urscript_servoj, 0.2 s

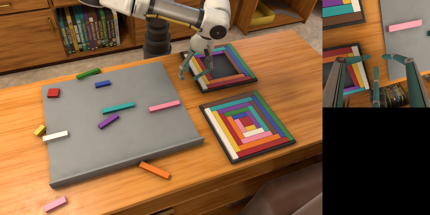R joints 113 25 -109 95 -74 87 17, 485 -46 68, -12 -14 -98, -64 -74 19, 40, tips 0 -26 200, 23 13 199, -23 13 200. Torso joints 254. Base. Camera 1135 -414 776, -58 24 -78, 33 94 4
servoj([1.9685, 0.4330, -1.9074, 1.6632, -1.2871, 1.5155, 0.2931])
rq_move(197)
set_thumb([0.000, -0.026, 0.200])
set_index([0.023, 0.013, 0.199])
set_middle([-0.023, 0.013, 0.200])
set_torso([0.254])
set_base([0.000, 0.000, 0.0000])

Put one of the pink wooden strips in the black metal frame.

servoj([1.9893, 0.5281, -1.9368, 1.6705, -1.2789, 1.4691, 0.4167])
set_torso([0.253])
set_base([0.000, 0.000, 0.0001])
